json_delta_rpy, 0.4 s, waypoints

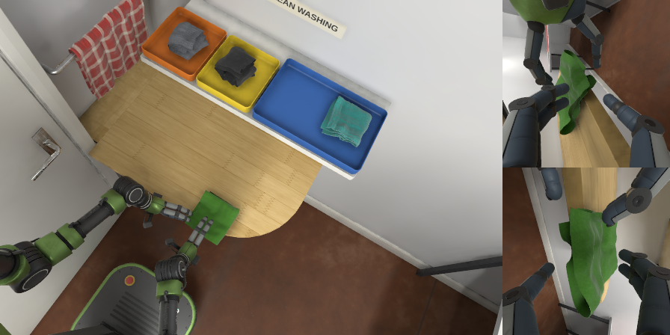R 452 -98 2, 93 0 -37, 37 1 93, 95, tips 0 -57 146, 12 55 147, -12 56 147. L 452 -11 7, 23 -88 -42, -11 41 -91, 50, tips 0 34 146, 12 -33 147, -12 -33 147. Base. Camera 246 -245 1284, 37 9 -93, 50 -86 11

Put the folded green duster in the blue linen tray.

{"right": {"position": {"x": 0.1, "y": 0.0, "z": 0.0}, "grip": 0.76, "thumb": {"thumb_x": 0.0, "thumb_y": -0.3, "thumb_z": 0.0}, "index": {"index_x": 0.0, "index_y": 0.4, "index_z": -0.1}, "middle": {"middle_x": 0.0, "middle_y": 0.3, "middle_z": 0.0}}, "left": {"position": {"x": 6.2, "y": -22.0, "z": 6.7}, "thumb": {"thumb_x": 0.0, "thumb_y": -1.0, "thumb_z": 0.0}, "index": {"index_x": 0.0, "index_y": 0.1, "index_z": 0.1}, "middle": {"middle_x": 0.0, "middle_y": 0.1, "middle_z": 0.1}}, "base": {"forward": 0.1, "left": 0.0, "turn_left": 0.0}}
